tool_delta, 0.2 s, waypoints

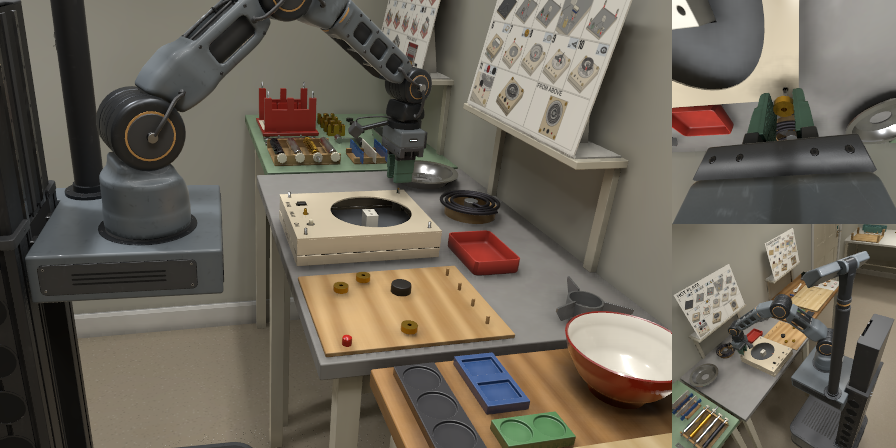R 152 400 1205, 0 100 0, -32 0 95, 24. Base. Camera 501, 2 40 92, 100 -5 0

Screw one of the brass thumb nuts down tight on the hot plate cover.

R500501507500500500476 B500500500
